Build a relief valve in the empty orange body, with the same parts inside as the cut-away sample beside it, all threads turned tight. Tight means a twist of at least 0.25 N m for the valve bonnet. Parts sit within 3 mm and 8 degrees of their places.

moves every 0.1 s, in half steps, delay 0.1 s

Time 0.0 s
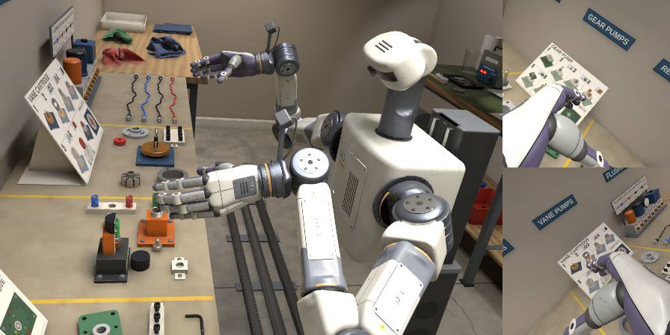C526 R481592572429535438433495574096t515488623i521606624m504606625r487607622l472604602e550647623 L482604437418532548553506585096t515512623i521394624m504394625r487393622l472396602e548635367

hold
B500495497
B500483489
B500468478
B501454469
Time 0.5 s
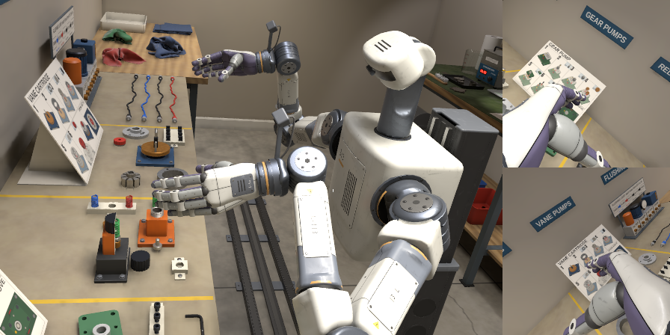C526 R482591580427535441435494576096t515488623i521606624m504606625r487607622l472604602e553647631 L479604446420532551555505583096t515512623i521394624m504394625r487393622l472396602e544635375

B502445464
B503442462
B504446464
B505457471
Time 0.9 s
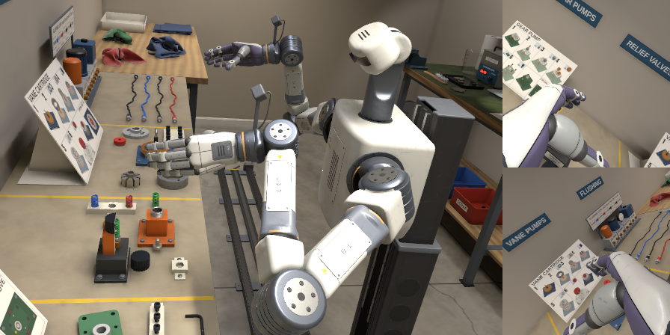C526 R487592613422535448443495582096t515488623i521606624m504606625r487607622l472604602e560647652 L471604480425532558563506578096t515512623i521394624m504394625r487393622l472396602e531635398

B504471480
B502487490
hold
hold
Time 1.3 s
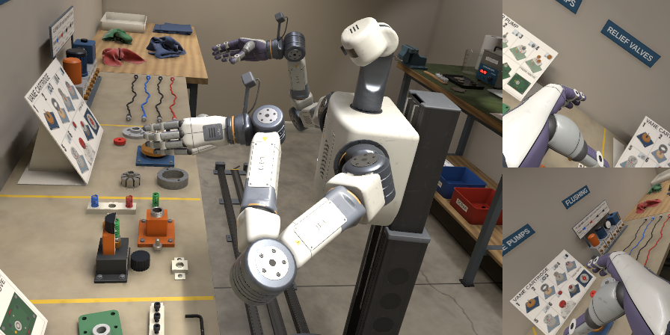C526 R490592630420535451447495585096t515488623i521606624m504606625r487607622l472604602e567647667 L467604497428532562566506574096t515512623i521394624m504394625r487393622l472396602e521635416

hold
hold
hold
hold
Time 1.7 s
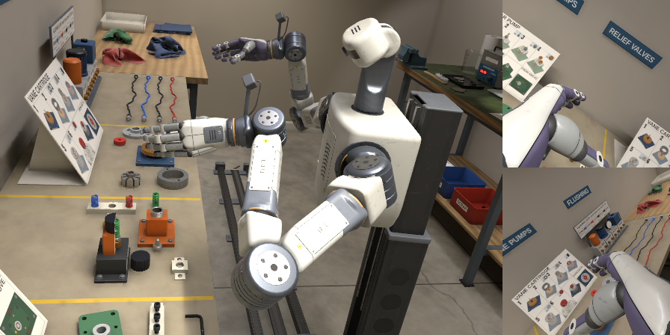C526 R490592628420535452447495585096t515488623i521606624m504606625r487607622l472604602e567647667 L467604496428532562566506574096t515512623i521394624m504394625r487393622l472396602e521635415

hold
hold
hold
hold
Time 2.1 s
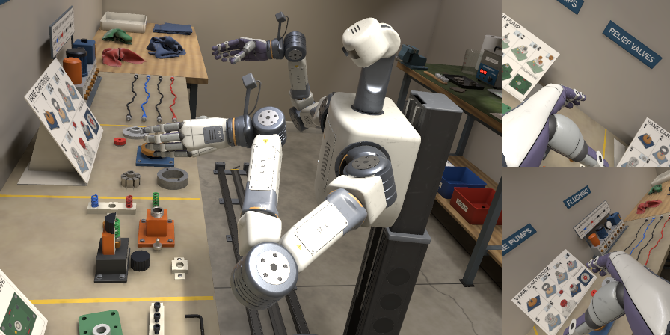C526 R490592628420535452447495585096t515488623i521606624m504606625r487607622l472604602e567647667 L467604496428532562566506574096t515512623i521394624m504394625r487393622l472396602e521635415

hold
Li498500500m500512501r500507501l500501500
Li496500500m500543488r500533498l502518507
Li495500500m501558464r502561474l505549500
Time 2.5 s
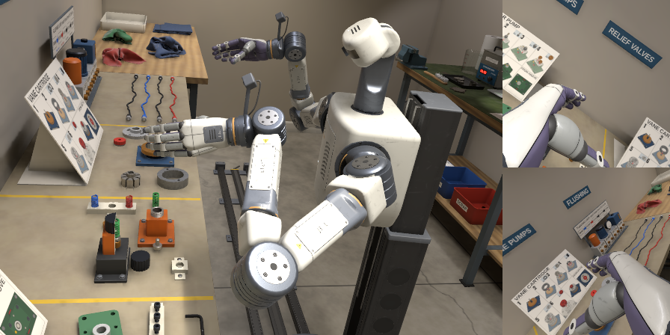C526 R490592628420535452447495585096t515488623i521606624m504606625r487607622l472604602e567647667 L467604496428532562566506574094t515512623i519394624m504412625r487405623l472400604e521635415

Lm502544455r502554453l507562474
Li498500500m502520466r504530452l505543455
Lm501505485r502507473l503515462
Lm500502493l501500480
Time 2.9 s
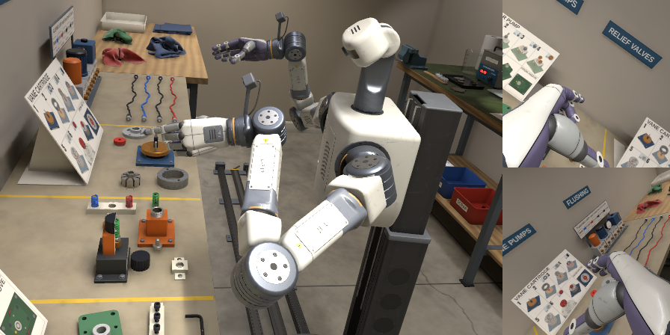C526 R490592628420535452447495585096t515488623i521606624m504606625r487607622l472604602e567647667 L467604496428532562566506574072t515512623i516395624m506456579r490460572l478461567e521635415

Lm500500495r500500494
L498504501t500497501i500503501l501500496
L494510502497502497500t500493502i500507502m500500497l500500497
L484524502491504492500t500496501i500504501m500500499l500500499
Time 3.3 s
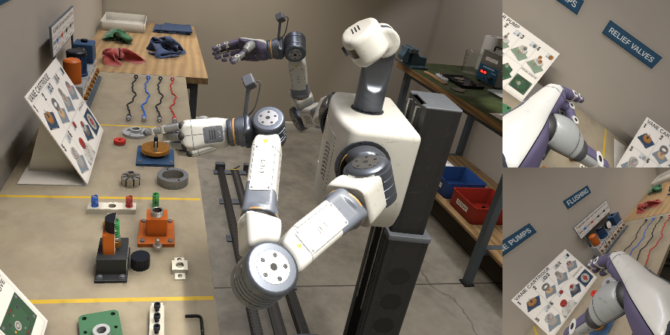C526 R490592628420535452447495585096t515488623i521606624m504606625r487607622l472604602e567647667 L467605496429533562567506574068t515510624i516398625m506457574r490460566l479461560e521635415

L471542506484508488500t500493502i500506502
L461558509479510483500t500486502i500513502m500500498r500499498l500500498
L453568511476512480500t500496500i500504500m500500501r500499500l500500501
L451572512475512478500t500495499r500500501l500500501e497504503
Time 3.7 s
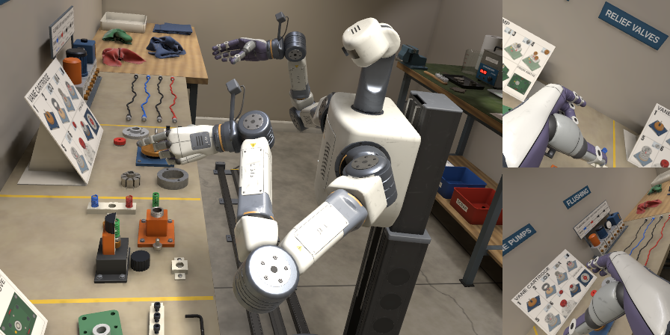C526 R490592628420535452447495585096t515488623i521606624m504606625r487607622l472604602e567647667 L460616497437548561572508569050t515498626i516409627m506457573r490459565l479461558e522637415

L448578513473512479500t500503498i500497498e492502509
L448576513473512479500t500493499i500508499
L450576514473514479500t500494501i500508501m500500499r500500499l500500499
L449576512473514477500t499498500i499503500m501500500r500500499l501500500
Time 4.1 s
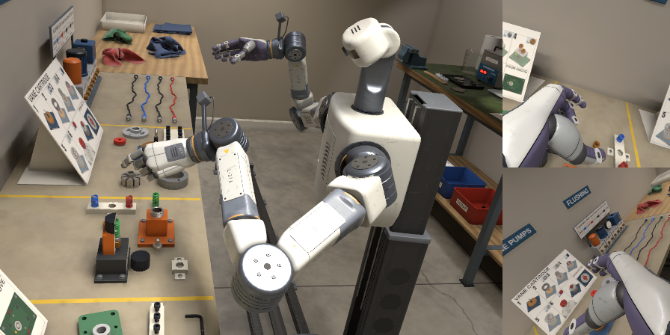C526 R490592628420535452447495585096t515488623i521606624m504606625r487607622l472604602e567647667 L450632500451568555579508560045t515495625i516412626m506457574r490460566l479461560e519638418

L449576512473514479500t499497500i499504500m501500500r499500500
L448574513473512479500t500493499i500509499m500500501r500500501
L448576515473512479500t500491500i500511500
L452570514476512480500t500490500i500512500e469494536
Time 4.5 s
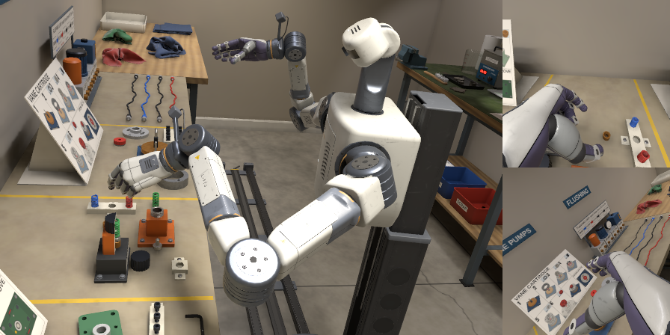C526 R490592628420535452447495585096t515488623i521606624m504606625r487607622l472604602e567647667 L441648502467583545586506551035t515488625i515421625m506457575r490460566l479461560e514639424

L460562512479510483500t500490500i500505500
L471544508484506488500t500492500i500505500
L483526507491504492500t501494499i501510498m500500499r500500499l500500499
L492512502495502497500t500499500i500502500l499500500
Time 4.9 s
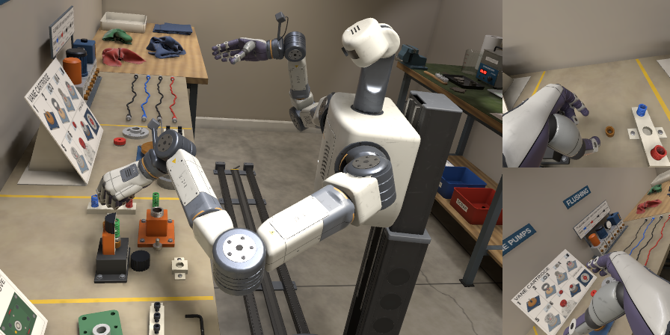C526 R490592628420535452447495585096t515488623i521606624m504606625r487607622l472604602e567647667 L435658504478590536589503546022t515479625i515427625m506457575r490460566l479461560e510638429

Lt501493499i501506499l500500499
Lt500501500i500497501l500500501
Lt500501500m500500501l501500500
Lr500500501
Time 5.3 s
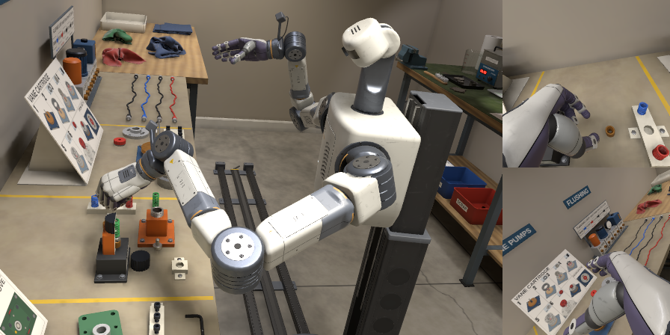C526 R490592628420535452447495585096t515488623i521606624m504606625r487607622l472604602e567647667 L434658504478591535589504546018t515477624i516430625m506457574r490460566l479461560e510639430

L500500500i499498500
L495510505i499499500
L489524513
L480542524
L475552530t500499500i500501500
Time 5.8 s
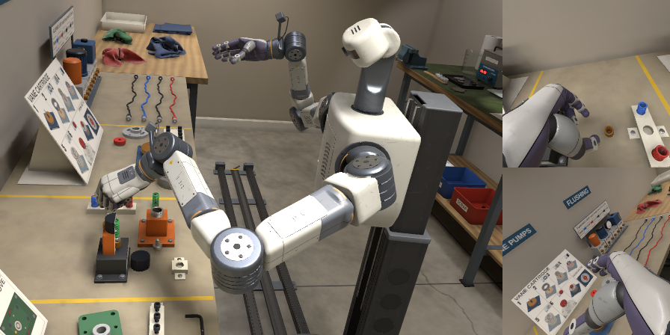C526 R490592628420535452447495585096t515488623i521606624m504606625r487607622l472604602e567647667 L433661505478591535589503546020t515478624i515429626m506457575r490460566l479461559e509641432

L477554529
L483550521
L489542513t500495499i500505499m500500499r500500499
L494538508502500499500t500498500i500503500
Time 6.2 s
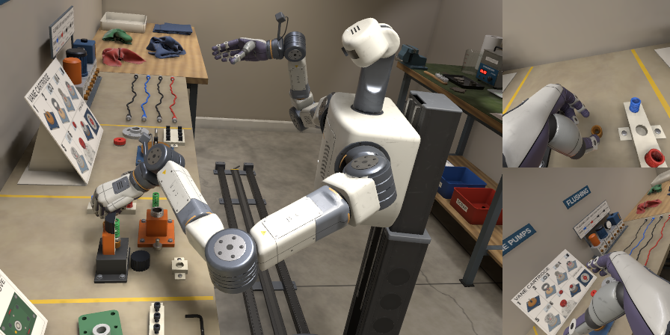C526 R490592628420535452447495585096t515488623i521606624m504606625r487607622l472604602e567647667 L429672511479591535589503546019t515477624i515429626m506457575r490460566l479461559e508645437

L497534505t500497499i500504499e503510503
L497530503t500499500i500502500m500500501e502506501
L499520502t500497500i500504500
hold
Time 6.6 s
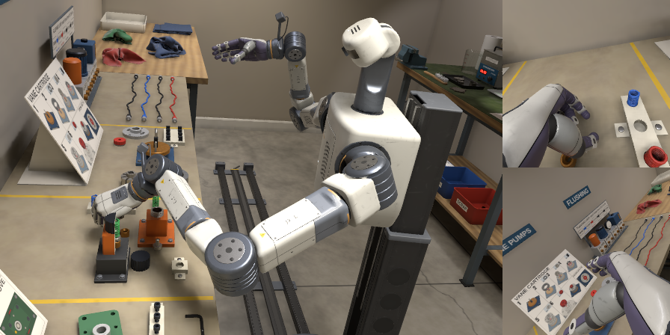C526 R490592628420535452447495585096t515488623i521606624m504606625r487607622l472604602e567647667 L428678512479591536589503546013t515473624i515434625m506457574r490460566l479461559e508647438

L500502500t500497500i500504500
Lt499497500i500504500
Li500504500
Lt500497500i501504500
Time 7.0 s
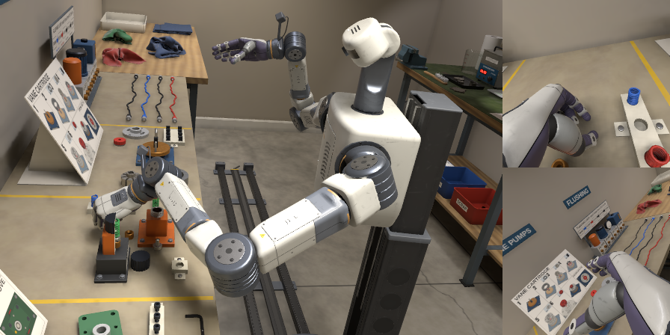C526 R490592628420535452447495585096t515488623i521606624m504606625r487607622l472604602e567647667 L428679512479591536589503546007t515470624i515438625m506457575r490460566l479461559e508647438

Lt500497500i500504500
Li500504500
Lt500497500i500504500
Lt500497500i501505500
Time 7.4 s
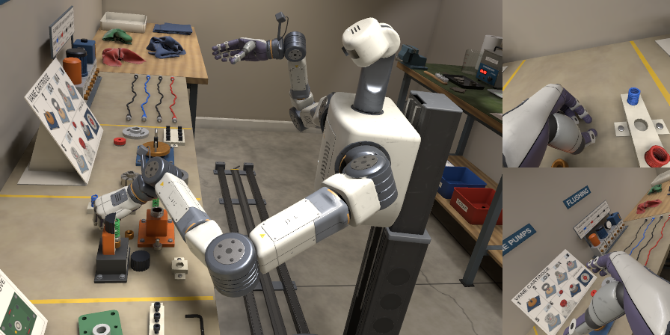C526 R490592628420535452447495585096t515488623i521606624m504606625r487607622l472604602e567647667 L428679512479591536589503546002t515467624i516443625m506457575r490460566l479461559e508647438

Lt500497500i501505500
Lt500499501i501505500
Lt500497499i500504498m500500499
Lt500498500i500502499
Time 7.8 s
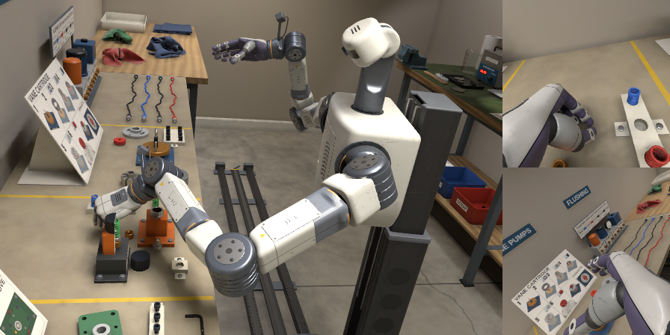C526 R490592628420535452447495585096t515488623i521606624m504606625r487607622l472604602e567647667 L428679512479591536589503546000t515464624i517448626m506457575r490460566l479461559e508647438

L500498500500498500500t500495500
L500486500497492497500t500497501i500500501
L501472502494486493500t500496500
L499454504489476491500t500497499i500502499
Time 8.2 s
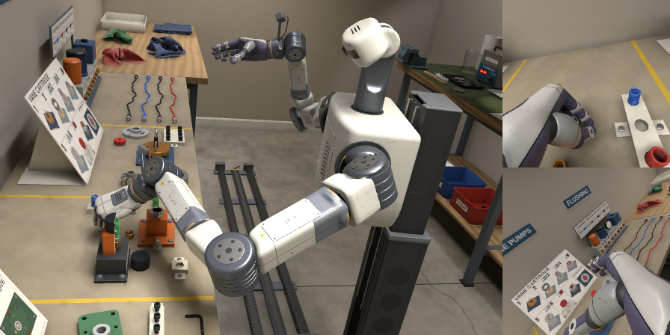C526 R490592628420535452447495585096t515488623i521606624m504606625r487607622l472604602e567647667 L428677511479592534587502549000t515461625i517448626m506457574r490460566l479461559e506646440

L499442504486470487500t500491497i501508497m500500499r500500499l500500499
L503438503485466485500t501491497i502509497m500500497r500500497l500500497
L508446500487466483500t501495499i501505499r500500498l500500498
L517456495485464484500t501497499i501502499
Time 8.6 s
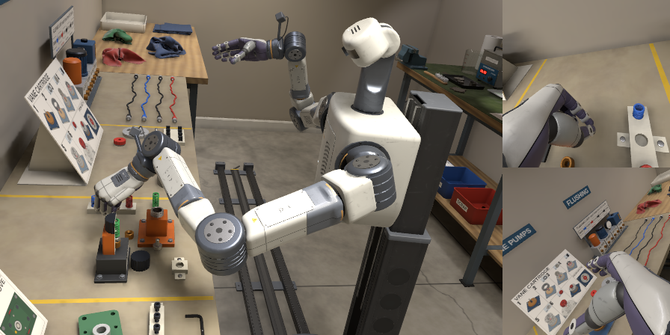C526 R490592628420535452447495585096t515488623i521606624m504606625r487607622l472604602e567647667 L428667511481596522576500565000t515459624i517449625m506457572r490460564l479461558e499639450

L527466492485466484500t500501500i499498500m500500502r500500501l500500501e479466541
L538476489485466485500t500510500i498486501m500500503r500500502l500500502e482460530
L544486487485466485500t500504500i499494500e482426511
L551494483485466484500t500513500i499486500r500500502e484394502
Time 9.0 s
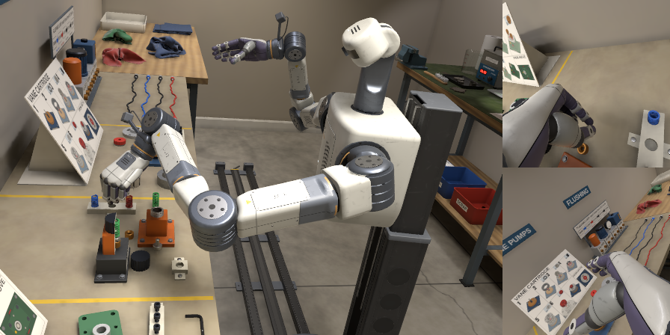C526 R490592628420535452447495585096t515488623i521606624m504606625r487607622l472604602e567647667 L435660509488599509558500582000t515464625i516442626m506457573r490460565l479461559e496630456

L552498479487466483500t500503500i499498499l500500501e489382499
L546498481490472486500t500511500i499490500e497402503
L534500486493480490500e498434509
L519502493496488493500i500493500e501466504
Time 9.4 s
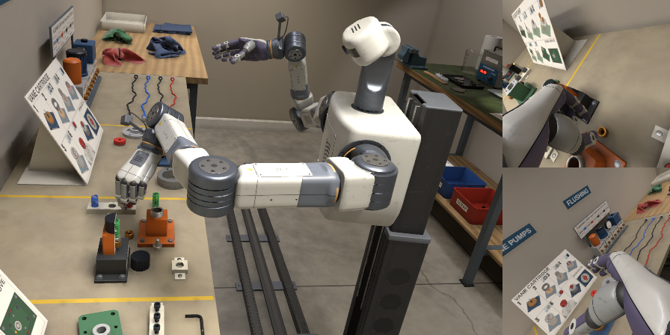C526 R490592628420535452447495585096t515488623i521606624m504606625r487607622l472604602e566647667 L445660506496600499540503592014t515473625i515433626m506457574r490460566l478461560e494611456

hold
hold
hold
L500500500
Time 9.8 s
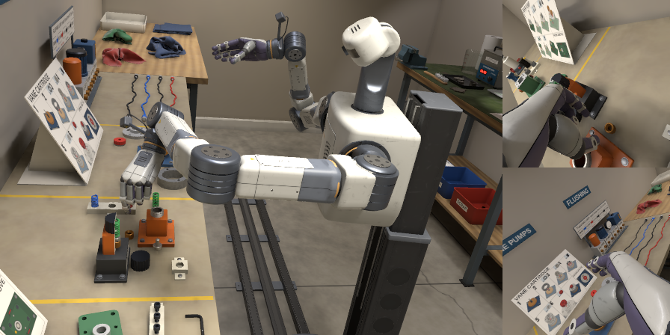C526 R490592628420535452447495585096t515488623i521606624m504606625r487607622l472604602e566647667 L446660505499600497536503593020t515478625i515429626m506457574r490460566l478461560e494609457

L498506501
L496516499e501492502
L493532496e500484506
L490546494498500501500e501488504
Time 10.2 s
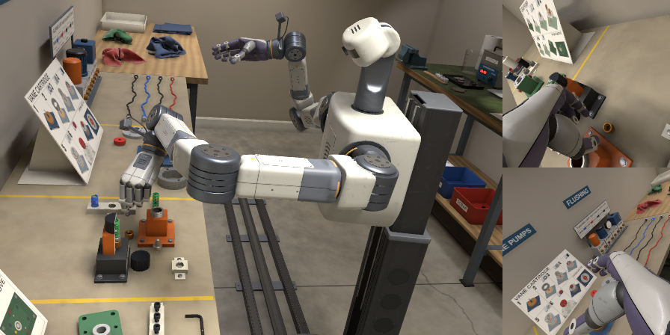C526 R490592628420535452447495585096t515488623i521606624m504606625r487607622l472604602e566647667 L445663505499600497536503593020t515478625i515429626m506457574r490460566l478461560e494608457

L490552494t500499500i500501500e500494506
L493548496e499492511
L493540498t500496499i500503499e499492511
L496534499t501492499i501507499m500500498r500499498l500500498
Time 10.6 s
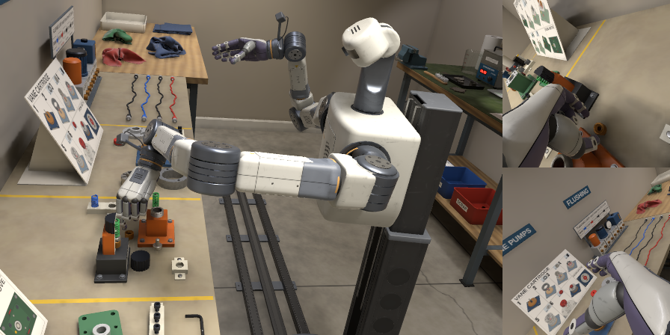C526 R490592628420535452447495585096t515488623i521606624m504606625r487607622l472604602e566647667 L444673504499600496536504593018t515476624i515430625m506457574r490460566l478461560e494607459

L498528501t500498500i500502500m499500500r500499500l501500500
L499528498t500496499i500505499m500500499r500500499l501500499
L499522498t499498501i499503501m500500502r500500501l500500501
L500514500t500497500
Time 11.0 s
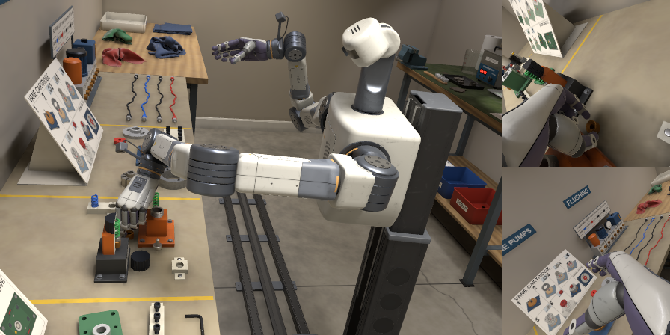C526 R490592628420535452447495585096t515488623i521606624m504606625r487607622l472604602e566647667 L443678503499600497536504593010t515471624i515435625m506457573r490460565l479461559e494609460

Lt500498501i500503501
L500500500t500501500i501506500
Lt501497499i501506498m500500499
Lt501491498i501509497m500500497r500500498l501500498
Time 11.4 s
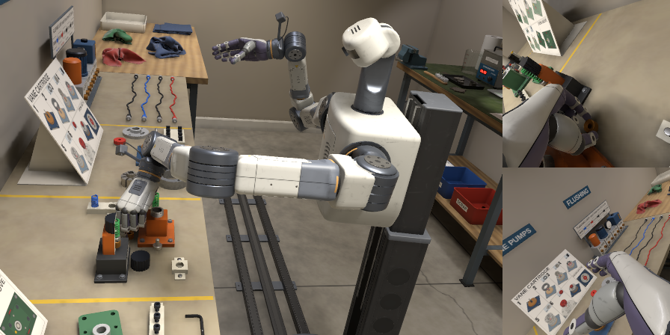C526 R490592628420535452447495585096t515488623i521606624m504606625r487607622l472604602e566647667 L443679503499600497536504593010t515472625i516438626m506457574r490460566l478461560e494610460

Lt502484496i502511496r500500497
L500498500t501485496m500500497l501500497
L500484500i502512496m500500497r500500497
L502464501500502500500m500500497r500500497l501500497
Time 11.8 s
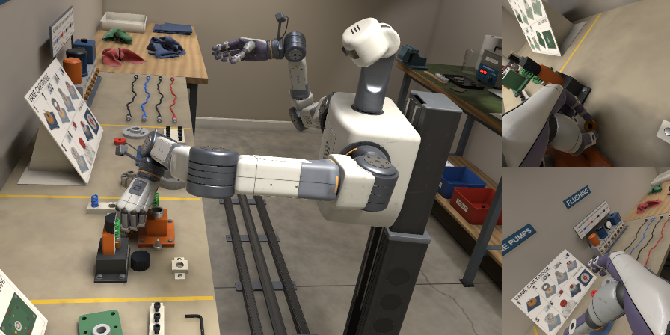C526 R490592628420535452447495585096t515488623i521606624m504606625r487607622l472604602e566647667 L443678503499600496536504593007t515470624i516438625m506457571r491460563l479461557e494609460

L513438502500510500500m500500497e508460483
L528420504500522500500m500500497r499500497l500500498e516426477
L541410505500532500500m500500497l500500498e524416466
L551416504500536500500m500500497r500500497l500500498e528428459
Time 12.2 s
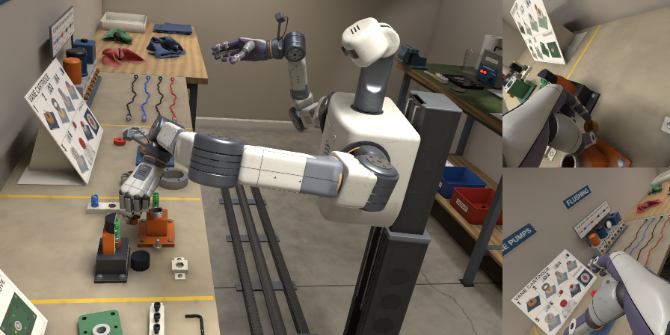C526 R490592628420535452447495585096t515488623i521606624m504606625r487607622l472604602e566647667 L448664504498600497548504588007t515470624i516438625m507456567r490460560l479461554e496597456

L560442506499536498500e525454457
L564470507499532498500m500500497r500499498l500499498e521472463
L558494506499524498500
L543506506500516500500
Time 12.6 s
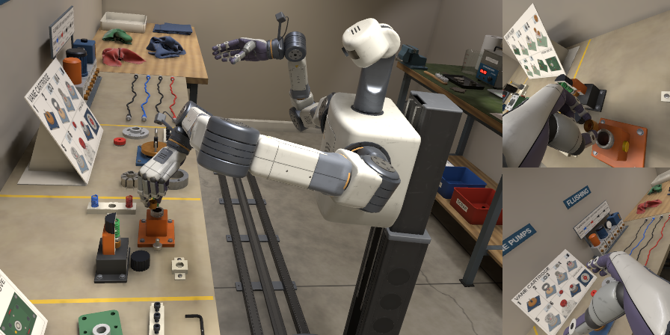C526 R490592628420535452447495585096t515488623i521606624m504606625r487607622l472604602e566647667 L460656505498600497566504575007t515469624i516438625m507456564r490459557l479460552e501591448

L524508504502508499500m500498499r500499499l500499499
L509504502
hold
Lr499498499l500499500
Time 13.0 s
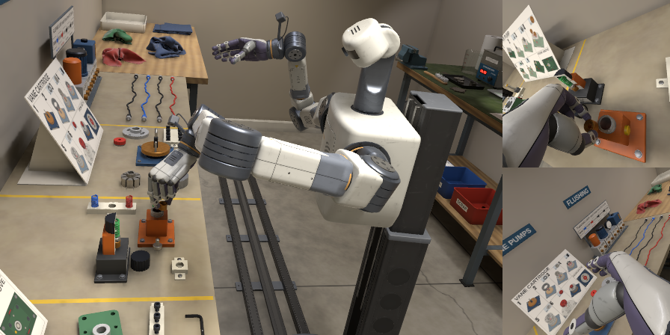C526 R490592628420535452447495585096t515488623i521606624m504606625r487607622l472604602e566647667 L463657506498600498569503572008t515469624i516438625m507455562r490458556l478459551e501591447

hold
L495502505
L485504515
L478508519
L482512516
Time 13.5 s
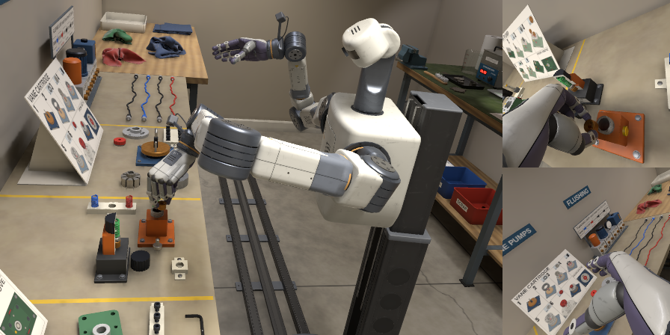C526 R490592628420535452447495585096t515488623i521606624m504606625r487607622l472604602e566647667 L461657508498600498569503573008t515469624i516438625m507455562r490457556l478458551e500592449

L490516509
L497516503
L500512500t501493498i501507498
L500508500t500499500i500501500
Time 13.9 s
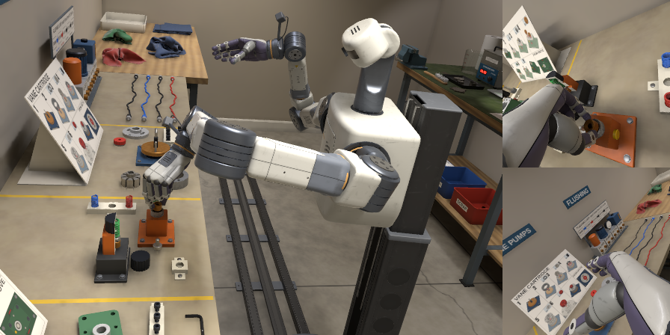C526 R490592628420535452447495585096t515488623i521606624m504606625r487607622l472604602e566647667 L460660509498600498569503573008t515469624i516438625m507455562r490457556l478458551e499593451

L500504500t500502500i500498500
L500502500t500504500i500496500
Lt500505500i500495500m500500502r500501502l500501501
Lm500501506r500502504l500502504
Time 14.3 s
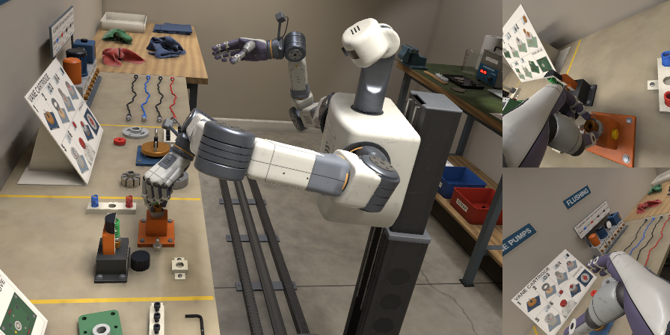C526 R490592628420535452447495585096t515488623i521606624m504606625r487607622l472604602e566647667 L460661509498600498569503573013t515473624i516435626m507454563r490457556l478458551e499594451

Lt500502500r501503505l501503504
Lm500500506r500501506l501501505
hold
L501490498r500500504l500500503
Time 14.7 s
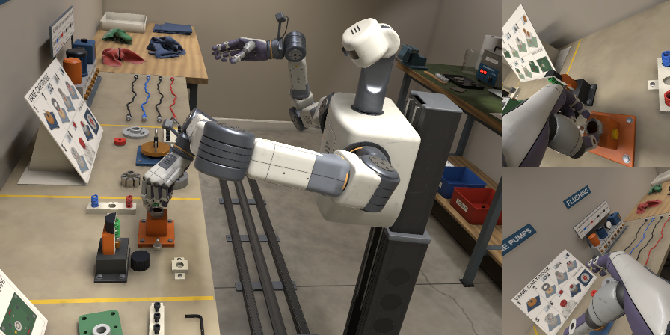C526 R490592628420535452447495585096t515488623i521606624m504606625r487607622l472604602e566647667 L460661509498600498569503573017t515475624i516431626m507455569r490460562l478461556e499594451

L503478495t500499500i499501500m499500502l501501502
L514470477504498507500r500500502l500500502
L528470452513496517500i500502500m500501503e534482428
L537486433521494523500t500499500m500500502r500500501l500500501e545494404
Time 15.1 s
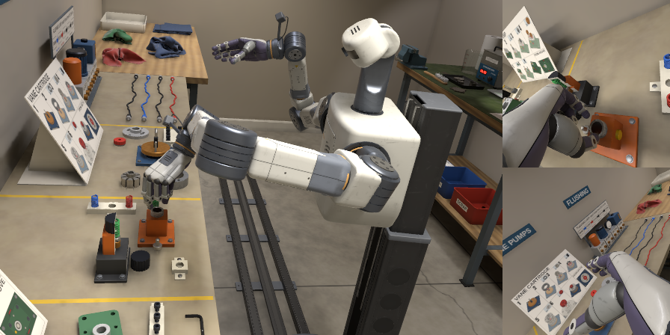C526 R489592629420535452447495585096t515488623i521606624m504606625r487607622l472604602e566647667 L461657507495600500568504573016t515475624i515432626m506455572r490460565l478461559e502591444

L538510429524492526500t500499500m500501502e548510405
L536534436522492525500t500498500e544532413
L532548445521492523500t500499500i500501500e541542424
L525546457518494520500t500499500
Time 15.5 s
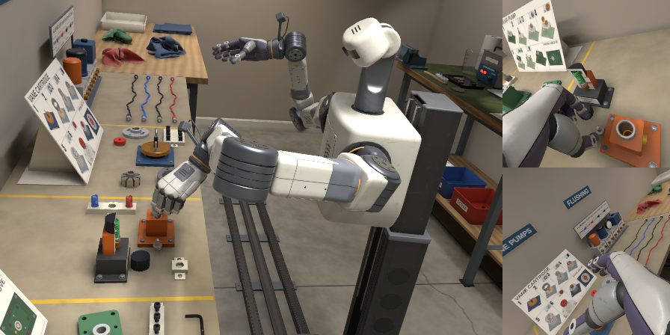C526 R490592628420535452447495584096t515488623i521606624m504606625r487607622l472604602e566647667 L467658495479597513564504577014t515473624i515433626m506456574r490460566l478461560e509594430

L518536470513496515500
L512520482507498509500
hold
L500502500
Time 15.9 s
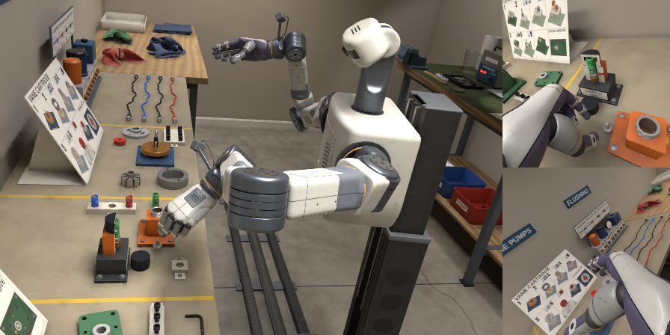C526 R490592628420535452447495585096t515488623i521606624m504606625r487607622l472604602e566647667 L471665488468592521561503579013t515473624i515434626m506457574r490460566l478461560e515601420

hold
hold
L489510505
L477520513500498500500i500502499
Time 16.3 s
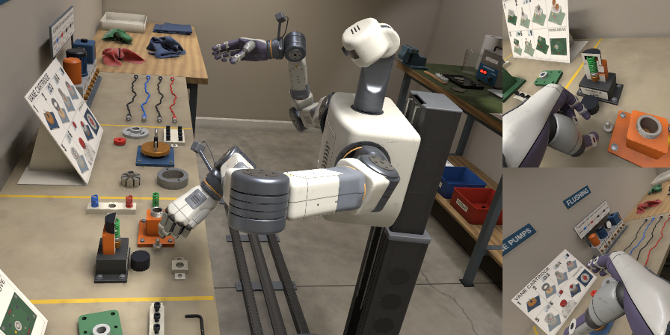C526 R490592628420535452447495585096t515488623i521606624m504606625r487607622l472604602e566647667 L471666489468592521561503579013t515473624i516434626m506457574r490460566l478461560e514601421

L468530518t500499500i500501500
L466534518t500496500i500504500
L475534513t500496499i500504499
L486530508t500496500i500505500
